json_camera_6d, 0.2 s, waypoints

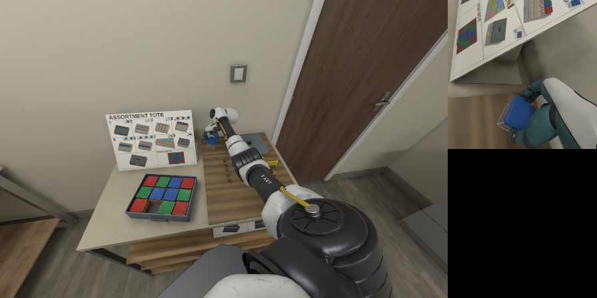R -71 -47 894, 0 72 69, -86 -35 36, 46, tips 15 16 124, 24 76 125, 7 76 125, -10 40 60, -21 40 54. Base. Head -40 43. Camera 661, 1 -72 -69
{"arm": {"position": [-0.071, -0.047, 0.894], "rotation": [-0.504, 0.597, -0.624, -0.864, -0.352, 0.360], "gripper": 0.046, "thumb": [0.015, 0.016, 0.124], "index": [0.024, 0.076, 0.125], "middle": [0.007, 0.076, 0.125], "ring": [-0.010, 0.040, 0.060], "little": [-0.021, 0.040, 0.054]}, "base": [0.000, 0.000, 0.000], "head": [-0.690, 0.754]}

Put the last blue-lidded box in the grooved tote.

{"arm": {"position": [-0.071, -0.071, 0.856], "rotation": [-0.519, 0.596, -0.613, -0.855, -0.365, 0.369], "gripper": 0.032, "thumb": [0.016, 0.019, 0.124], "index": [0.023, 0.075, 0.125], "middle": [0.006, 0.073, 0.125], "ring": [-0.010, 0.042, 0.059], "little": [-0.021, 0.040, 0.054]}, "base": [0.000, -0.001, 0.000], "head": [-0.684, 0.755]}
